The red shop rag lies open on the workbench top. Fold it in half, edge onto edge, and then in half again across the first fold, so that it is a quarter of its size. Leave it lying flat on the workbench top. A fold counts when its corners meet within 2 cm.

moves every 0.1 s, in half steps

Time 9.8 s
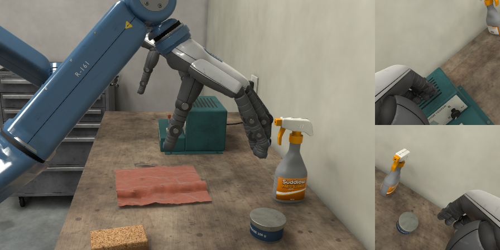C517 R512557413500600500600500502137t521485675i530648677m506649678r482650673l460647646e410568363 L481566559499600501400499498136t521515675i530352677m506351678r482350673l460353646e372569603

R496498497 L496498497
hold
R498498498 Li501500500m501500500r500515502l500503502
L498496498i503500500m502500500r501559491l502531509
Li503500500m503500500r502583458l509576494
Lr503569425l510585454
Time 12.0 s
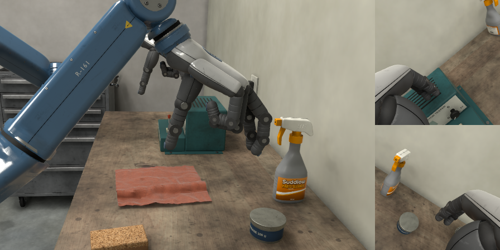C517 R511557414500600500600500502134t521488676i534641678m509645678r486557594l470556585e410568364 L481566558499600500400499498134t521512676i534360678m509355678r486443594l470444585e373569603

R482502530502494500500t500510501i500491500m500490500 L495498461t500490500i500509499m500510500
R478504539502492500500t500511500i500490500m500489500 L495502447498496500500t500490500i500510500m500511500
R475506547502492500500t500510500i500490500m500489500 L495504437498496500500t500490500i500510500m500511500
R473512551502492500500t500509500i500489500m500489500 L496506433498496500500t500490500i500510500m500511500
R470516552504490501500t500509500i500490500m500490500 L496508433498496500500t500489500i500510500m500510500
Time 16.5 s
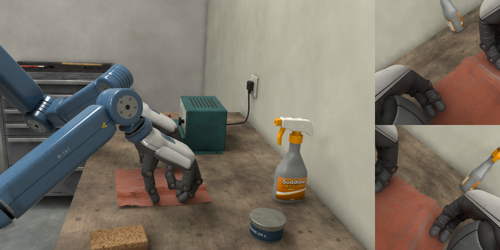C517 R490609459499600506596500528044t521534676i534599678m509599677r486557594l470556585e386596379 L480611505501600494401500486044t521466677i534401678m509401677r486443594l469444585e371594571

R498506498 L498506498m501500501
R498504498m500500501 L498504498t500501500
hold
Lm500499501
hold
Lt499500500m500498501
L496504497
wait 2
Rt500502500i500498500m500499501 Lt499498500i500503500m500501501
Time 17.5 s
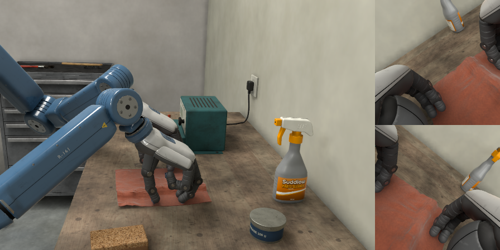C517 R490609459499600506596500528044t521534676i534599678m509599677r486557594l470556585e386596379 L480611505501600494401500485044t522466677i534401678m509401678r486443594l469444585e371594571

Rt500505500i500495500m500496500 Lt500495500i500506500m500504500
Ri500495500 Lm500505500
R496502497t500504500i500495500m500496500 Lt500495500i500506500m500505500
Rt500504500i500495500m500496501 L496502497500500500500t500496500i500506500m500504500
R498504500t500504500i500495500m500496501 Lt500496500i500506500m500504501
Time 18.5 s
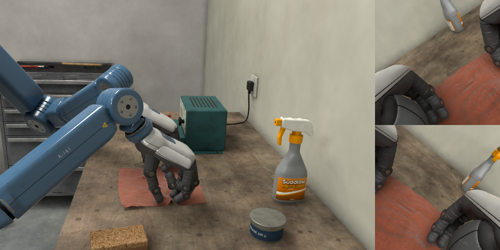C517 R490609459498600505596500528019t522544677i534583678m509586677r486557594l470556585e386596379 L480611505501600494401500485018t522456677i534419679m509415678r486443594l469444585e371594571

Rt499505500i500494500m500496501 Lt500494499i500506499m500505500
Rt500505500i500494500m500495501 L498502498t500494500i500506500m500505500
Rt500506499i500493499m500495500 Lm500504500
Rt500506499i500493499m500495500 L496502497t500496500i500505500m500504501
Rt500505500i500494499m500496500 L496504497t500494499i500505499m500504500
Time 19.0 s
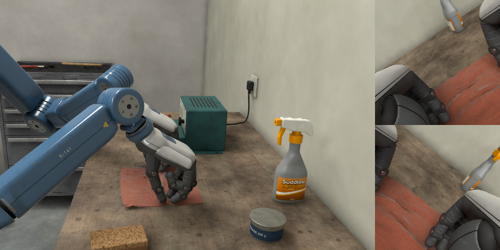C517 R490609459497600505596501528003t522551676i534573678m509578677r486557594l470556585e386596379 L480611505501600494401500485004t522450677i534427678m509422678r486443594l469444585e371594571

Rm500496501 Lt500494499m500505500
Rt500505500m500496501 Lt500495500m500504501
Rt500507500m501500500 Lt500495500m500504500
Rt500507498i499498499m500498498r500500499l500500499 Lt500496499i499501500m500501499r500500499
Rt501513496i498494498m499494497r500501496l500500497 L496506497500500502500t500489497i498505499m499504498r500500497l501500497
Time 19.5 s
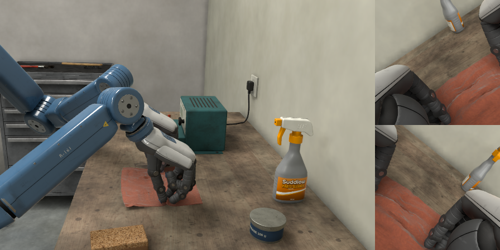C517 R490609459497600505596501528000t522553678i534571678m509577678r486557594l470556585e387595379 L480611505501600494401500485000t522446677i534430678m509427678r486443594l469444585e371594572

Rt501518493i497491497m499490496r500500496l501500496 Lt500484495i498507498m499507497r500500496l501499496
Rt501519494i497491497r500500496l501501496 L498504498t500483494i498508497m499508496r500500496
Rr500500496l501501496 Lr500500496l501499496
Rr500500496l501501496 Lr500500496
Rr500501496l500501497 Lm500504499r500500496l501499497
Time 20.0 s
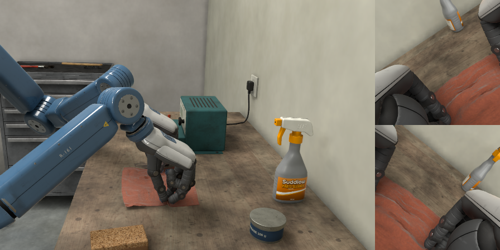C517 R490609459497600505596501528000t522555677i534571678m509574678r486557587l470557578e387595379 L480612505500600494401500485000t521441676i534431678m508431675r486443588l470443579e371594571

R498502498r500501496l500501497 L498498498r500499496l500499497
R500490498503500496500r500501496l500501497 L500486498501500496500r500499496l500499497
R502476498503500492500r499501496l500501497 L502472498501500492500r499499496l500499497
R502464498501500490500r499501497l500501497 L504462501501500490500r499499496l500499497
R504462501501500492500r499502498 L504462501503500490500r499499497l500499497
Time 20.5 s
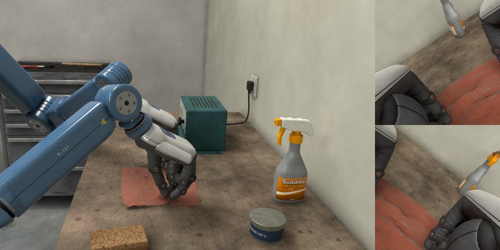C517 R491605459502600507596497528000t521555677i534571679m509573677r486558581l469559573e387595378 L481607505505600495401504486000t522441676i534431678m509431676r486442582l469441574e371594572

R502476500r500502498 L502476500r500498498
R500492498500500498500 L498492498500500498500r500498499l500500499
Rr500502499 L498500498t501490497i498503498m500502499r500498499
Li498502498r499499500l500500501
Lt501489497l501500501
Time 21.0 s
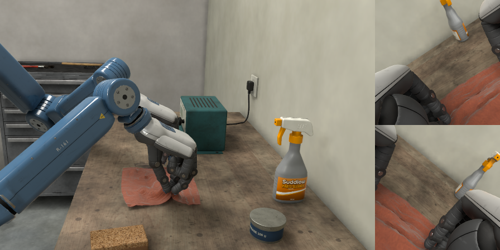C517 R492603459504600507596495528000t521555677i534571679m509573677r486561580l469559572e387595378 L482605505507600495401507486000t522441676i534429678m509430677r486440579l469441572e372593572

Lt501492497i498503498m499502499r500498498l500499499
L498500498t500497498i499501499m499500499r500499498
L497506495t500501499i500498500m499496500r500501502l501501501
L495512493500500502500t500508500i501492500m500490501r500503509l501503507
L495518491499500504500t500511501i501488501m500487502r500503513l501504510
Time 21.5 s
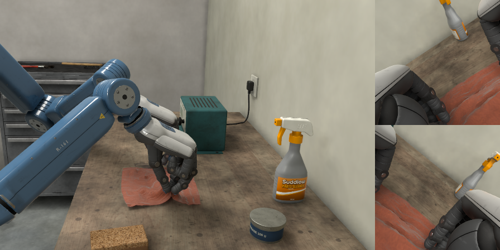C517 R492603459504600507596495528000t521555677i534571679m509573677r486561580l469559572e387595378 L481606505507600495401506486000t522442675i534425678m508425677r486441582l469442574e371594572

L495522491499502506500i500490501r500502510l500502506
L495520491t500505501r500501507
L495514493499500504500r500500503l501500502
L497508495t500500501i500501500m501500500
L498504498l501500502
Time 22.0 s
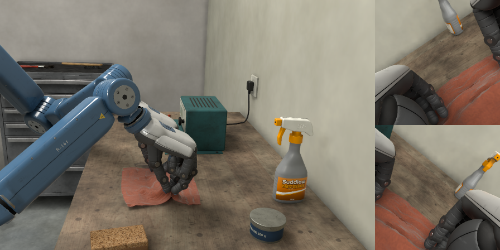C517 R492603459504600507596495528000t521555677i534571679m509573677r486561580l469559572e387595378 L480611503503600494401502486015t521452677i534415679m508415678r486442594l469444582e371594570

L498504498l501500502
L498504498
L496504497
L496504497
R498498500
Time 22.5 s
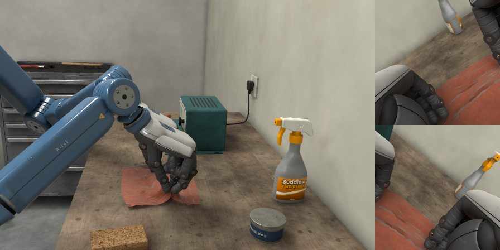C517 R492603459504600507596495528000t521555677i534571679m509573677r486561580l469559572e387595378 L480611503503600494401502486013t521451677i534416679m509416678r486442594l470444584e371595570

L498504498
hold
Lt500501499
Lt500502499i500499499m500499500
Lt500506499i500495499m500495500
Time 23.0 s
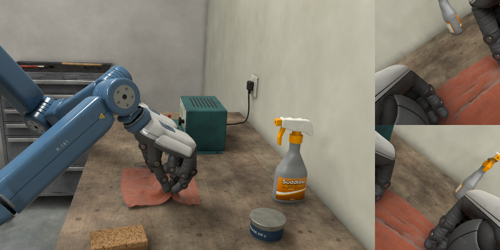C517 R492603459504600507596495528000t521555677i534571679m509573677r486561580l469559572e387595378 L481612503503600494401502486014t521452676i534416678m509416677r486442594l470444584e371595570

L498502498500500502500t500510500i500492500m500489500
Lt500514500i500489500m500484500
Lt500517501i500489501m500482501
L496502497t500518500i500489500m499482501
Lt500518500i500490500m499483500
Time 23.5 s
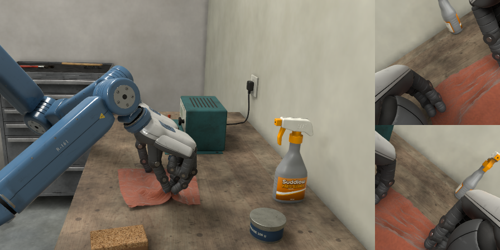C517 R492603459504600507596495528000t521555677i534571679m509573677r486561580l469559572e387595378 L481612503502600494401501486049t521470676i534401678m509397677r486442594l470444584e371595570

Lt500514500m499487501
L498504500t500510500m500491501
Lt500501501i500501500m501495501
L498502500t500490500i499505499m501501500r500500497l500500499
Lt501483499i499507499m500505500r500500496l500500496
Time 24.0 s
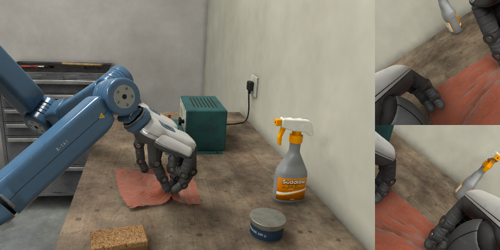C517 R492602459504600507596495528000t521555677i534571679m509573677r486561580l469559572e387595378 L480612503502600494401501486062t522476676i534397678m509388677r486442593l470444584e371595570

L498502498500500500500t501482498i499507499m500507500r500500496l501500496
L498502498r500500496l501499496
Lt500494500i500504500m500505500r500500496l501499497
L496502499500500502500t499500500r500499496l501499497
Lt499503501r500499496l500499497
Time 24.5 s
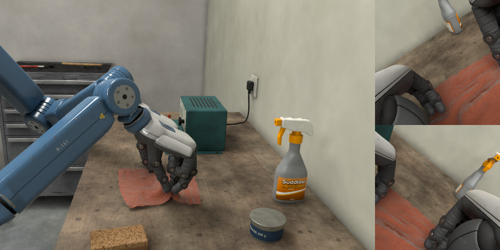C517 R492603459504600507596495528000t521555677i534571679m509573677r486561580l469559572e387595378 L481612503502600494401501486037t522458675i533405677m509396676r486442586l470443578e371595570

Lm500501501r500499496l500499497
L498504498t500504501m500500501
Lt499511502i501490501m500500502r500501506l500502505
L496504497i501489501m500498502
Lt500511501
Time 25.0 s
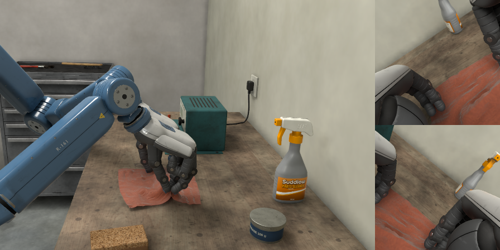C517 R492603459504600507596495528000t521555677i534571679m509573677r486561580l469559572e387595378 L481612503502600494401501486049t521467676i534398678m509397677r486443588l469444579e371595570

Lt500508500r500500503l500500502
Lt500507500m501497502r500500503l500500502
Ll501500502
Lm501496502r499500503l501500503
Lt500499500
Lt500498500r500500501
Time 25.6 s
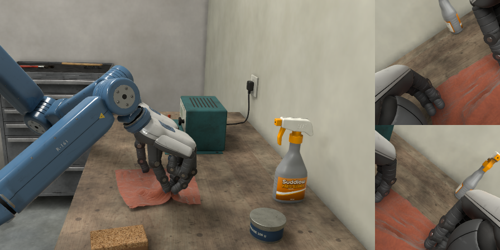C517 R492603459504600507596495528000t521555677i534571679m509573677r486561580l469559572e387595378 L481612503502600494401501486058t521475676i534395678m509396678r486443594l470444584e371595570

L498496498500500500500i500502500m500500501
L498490498t500494500i500505500m500503500
L496484497500502502500
L493482493t500495500
L489484492500500502500t500498500m500502500
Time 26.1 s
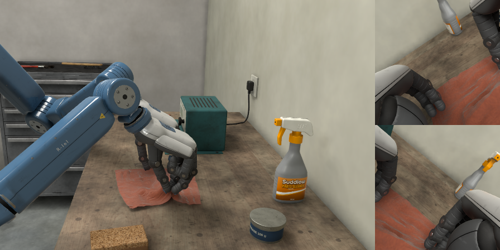C517 R492603459504600507596495528000t521555677i534571679m509573677r486561580l469559572e387595378 L480609502501600494401500486048t521469677i534400678m509399678r486443594l470444584e372594570

R496498497 L491492493t501493499i499504499m500504499r500500497l500500498
Lt500499500i500501500m500501500r499500500l500501500
Lt500496500i500502500m500502500r500500499
Lt499502501i500498501m500498501r500500501
hold
L498506498t500502500
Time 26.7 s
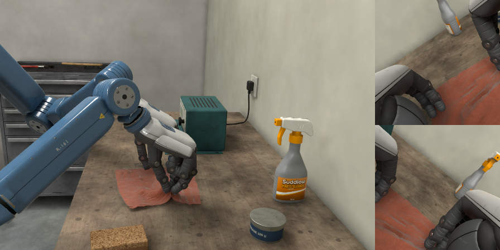C517 R492603459504600507596495528000t521555677i534571679m509573677r486561580l469559572e387595378 L479609502500600494401500486045t521466677i533401678m509400678r486443593l469445584e373594569

L500512498
L500514498
L500512498
L498510498
L496508497
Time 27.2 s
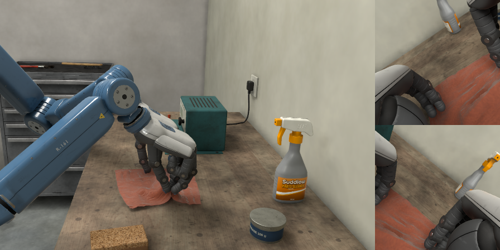C517 R492603459504600507596495528000t521555677i534571679m509573677r486561580l469559572e387595378 L480611502501600494401500486046t521467677i533400678m509401678r486443593l469445584e372595569

hold
L496506497500500500500
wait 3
Lt500498500i500503499m500501500
Lt500495500i500506499m500504500
Li500505500
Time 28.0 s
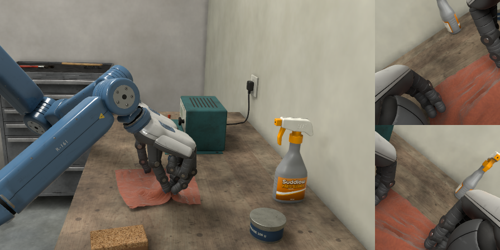C517 R492603459504600507596495528000t521555677i534571679m509573677r486561580l469559572e387595378 L480612502501600494401500486041t521465677i533404678m509403677r486443593l469445584e371595569

Li500503500m500504500
L498504500t500496500i500504500m500504500
Lt500496500i500504500m500504501
Lt500495500i500504500m500504501
Lt500495500i500504500m500504500
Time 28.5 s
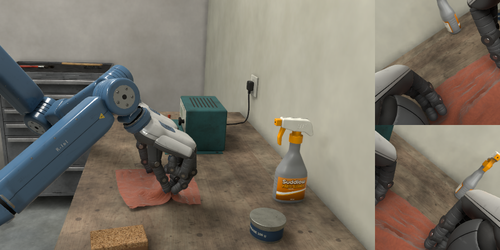C517 R492603459504600507596495528000t521555677i534571679m509573677r486561580l469559572e387595378 L480611502501600494401500486031t521461677i533410678m509408678r486443593l469445584e372595569

Lt500495500i500504500m500505500
Lt500495500i500504500m500504500
Lt500495500i500504500m500504500
L498506498t500495500i500504500m500504500
Lt500494500i500504500m500504500
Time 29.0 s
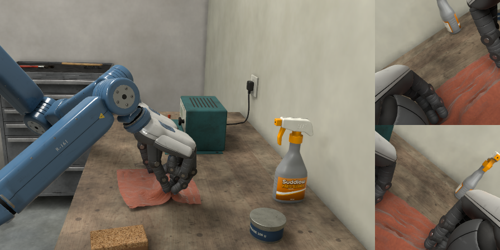C517 R492603459504600507596495528000t521555677i534571679m509573677r486561580l469559572e387595378 L480611502501600494401500486017t521455677i533416678m509415677r486443593l469445584e372595569

L498504498i500504500m500504500
L498504498500500500500t500494499i500505500m500504500
Lt500494499i500505500m500504500
Li500505500m500504501
L496504499t500496500i500505500m500504501
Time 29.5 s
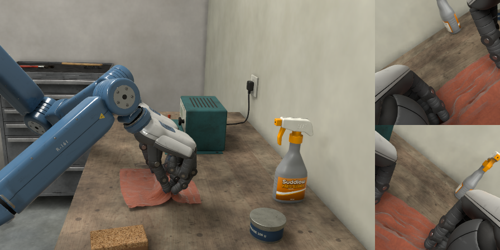C517 R492603459504600507596495528000t521555677i534571679m509573677r486561580l469559572e387595378 L480612502501600494401500486003t521447676i534424678m509422677r486443593l469445584e372595569

Lt500497501i500505500m500504501
Lt500496500i500506499m500504500
Lt500494500i500506499m500505500
Lt500496499i499503499m500501500
Lt500489497i498506498m499504498r500500498l501499499
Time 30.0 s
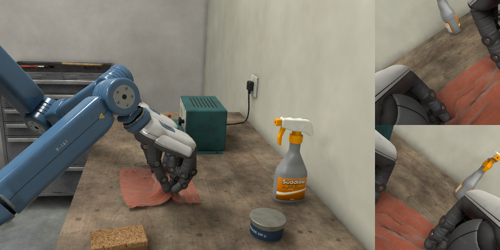C517 R492603459504600507596495528000t521555677i534571679m509573677r486561580l469559572e387595378 L480611502501600494401500486000t522447678i534426679m509425678r486443593l470445584e372595569

L498496498500500500500t501483495i497509497m499507497r500500496l501499496
L500486498503500496500t501480493i497511496m499509496r500500496
L502478500503500494500r500500496l501499496
L502468500501500492500r500500496l501499496
L502466500501500492500r500499496
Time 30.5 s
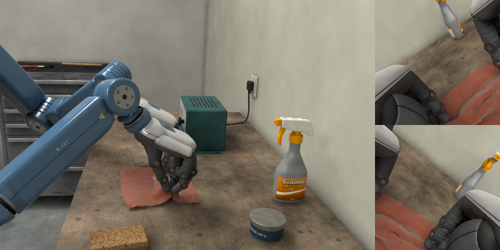C517 R492603459504600507596495528000t521555677i534571679m509573677r486561580l469559572e387595378 L481607502505600495401504486000t521447677i534427679m509425679r486443587l470443578e372594570

L500478498501500494500r500499496l500499497
Lr500499496l500499497
Lr499499496l500499497
Lr499499497l500499497
R498496498 L498496498r499498498
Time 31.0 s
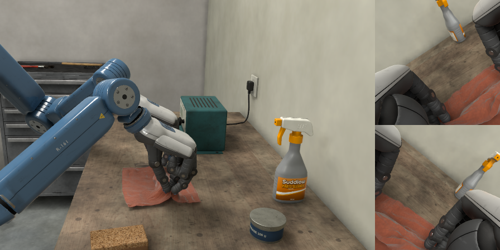C517 R492603459504600507596495528000t521555677i534571679m509573677r486561580l469559572e387595378 L482605502507600495401506486000t521447677i534427679m509425679r486442581l469441573e372594570

R500490498502500498500 L502490500500500498500r500498498l500499498
R504482499503500494500 L506480501503500494500
R512470500503500490500 L512466504504500488500r500498499
R520458501502500486500 L520454505504500484500
R532448503503500482500 L533446509503500482500
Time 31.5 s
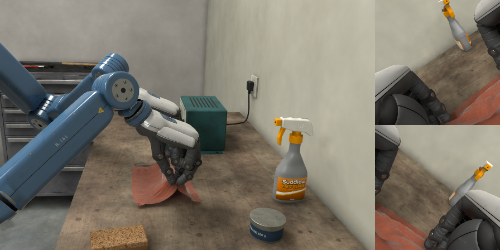C517 R496596460511599508595487528000t521555677i534571679m509573677r486561580l469559572e388594378 L486598504515599497402515486000t521447677i534427679m509425679r486439580l469441572e374593571

R544446504505500480500 L543444510503500480500
R552448505505500480500 L549448511505500482500
R554454506505500480500e531474496 L553450512505500480500e528480504
R552456505505500479500e527476492 L551456511503500478500e519484507
R542464502506500475500e509490493 L539464510503500476500e505492509
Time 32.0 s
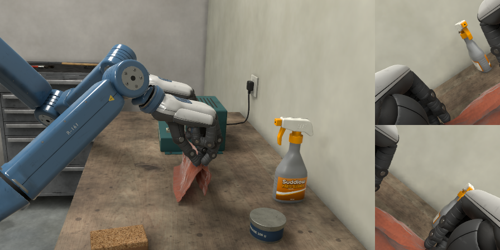C517 R510583462528595512591470527000t521555677i534571679m509573677r486561580l469559572e395589378 L500585507532595501406531487000t521447677i534427679m509425678r486439580l469441572e380588572

R512482500506500473500 L510482503506500475500
R479502493508500473500 L478500497506498473500
R447518486508500475500 L447520488506500473500
R430528482505502477500 L430528484503500476500
R424536483505502480500 L424538481503500480500e417536512
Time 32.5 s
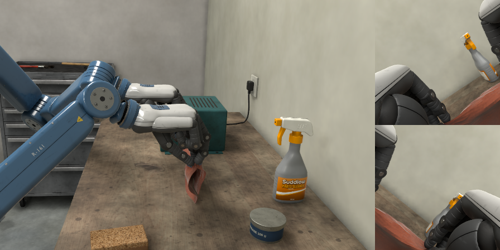C517 R502585461548586517583450525000t521555677i534572679m509573677r486561580l469559572e380598372 L492587506551586504415551489000t521447677i534427679m509425678r486439580l469441572e367594575

R426542481502500484500 L426542481504500484500e424530509
R432548482501500490500 L432548484503500490500e428526506
R436550483501500494500 L436550485503500494500e433522503
R436550485 L437550485e439518501
R437548485 L437548485e443514502
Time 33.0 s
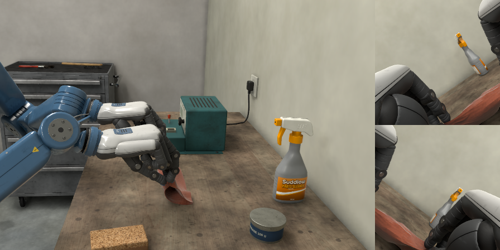C517 R488595457554582518579443524000t521555677i534572679m509573677r486561580l469559572e357607366 L478597503557582506419558490000t521447677i534427679m509425678r486439580l469441572e348601577

R441546486500500500500 L441546486e449512501
R447540486 L447540488e455510502
R457534488 L457532490e465508501
R467524491 L467526491e476504501
R479516493 L479518493e486502500
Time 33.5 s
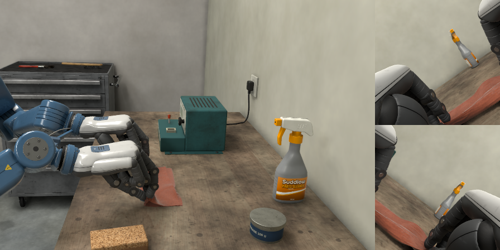C517 R475606455554582518579443524000t521555677i534572679m509573677r486561580l469559572e342610362 L465608500557582506419557490000t521447677i534427679m509425678r486439580l469441572e336603577

R486510496 L486510496e492502499
R492504497
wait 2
L498498498
Rt501516495m499494497 Lt501481494i498509497m500508496
Rt501505497i499501500m500504499r500499502l501499502 Lt501492496i499499499m500498498r500501502l501501502
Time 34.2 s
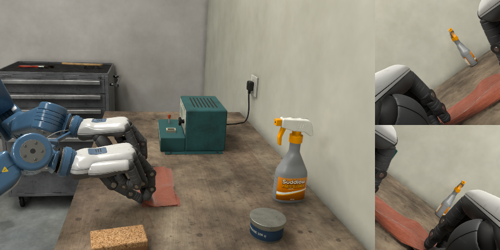C517 R474607454554582518579443524000t521555677i534572679m509573677r486561580l469559572e341610362 L464609500557582506418557490000t522447677i534427679m509425678r486439580l469441572e334604577

Rt500487499i501519501m500518500r500498505l501498507 Lt500510499i500485501m500483500r500502505l501502505
Rt500476500i502528500m500528501r500497511l502496508 Lt500522499i500476500m500475500r500503511l501503511
Rt500475501i500525499r500498507l501498509 Lt500525501i500475500m500477501r500502507l501502506
Ri499515499l500499505 Lm500488500l500501503
Rt500489501r500500503 Lt499513501r500500503l500500503
